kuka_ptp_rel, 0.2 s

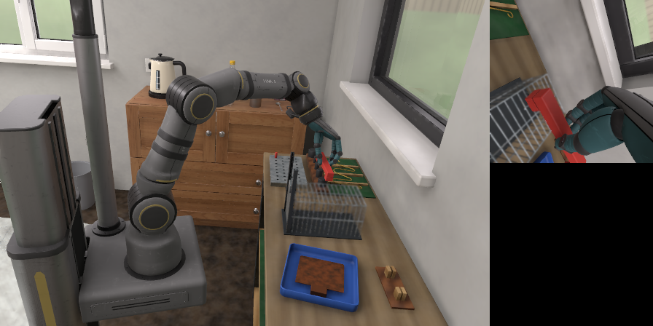R joints -4 15 20 84 -44 70 40, 519 67 203, -14 -36 -92, 97 -23 -6, 12, tips 11 28 106, 18 53 106, 3 53 106. Torso joints 428. Base. Camera 64 -753 621, 24 87 -43, 97 -24 6

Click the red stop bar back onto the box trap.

PTP_REL {A1 -0.60, A2 -4.76, A3 0.87, A4 1.70, A5 2.78, A6 4.07, A7 -0.87}
GRIP(0.0)
